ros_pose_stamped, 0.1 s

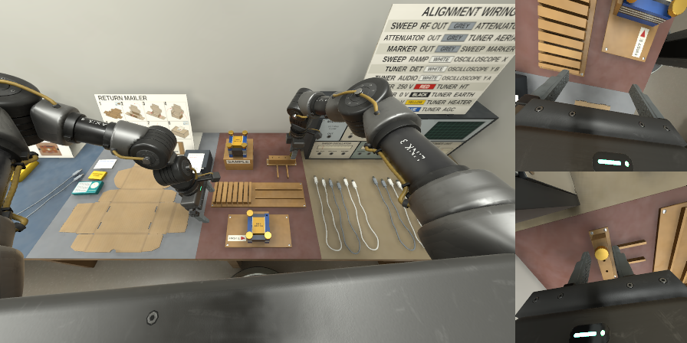R 666 -217 74, 1 1 -100, -100 8 0, 40. L 404 151 123, -2 -21 -98, -100 8 0, 110. Base. Head -4 54. Camera 123 -6 693, 58 -4 -81, -8 -100 0
right_pose: {position: {x: 0.6662, y: -0.2173, z: 0.0744}, orientation: {x: -0.678, y: 0.735, z: 0.000, w: 0.004}}
right_gripper: {position: 0.0397}
left_pose: {position: {x: 0.4040, y: 0.1509, z: 0.1229}, orientation: {x: 0.675, y: -0.730, z: 0.071, w: 0.077}}
left_gripper: {position: 0.1100}
base: {forward: 0.0000, left: 0.0000, turn_left: 0.000}
head: {pan: -0.077, tilt: 0.944}

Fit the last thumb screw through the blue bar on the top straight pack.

right_pose: {position: {x: 0.6657, y: -0.2167, z: 0.0714}, orientation: {x: -0.678, y: 0.735, z: 0.000, w: 0.004}}
right_gripper: {position: 0.0127}
left_pose: {position: {x: 0.4040, y: 0.1512, z: 0.1229}, orientation: {x: 0.675, y: -0.730, z: 0.072, w: 0.077}}
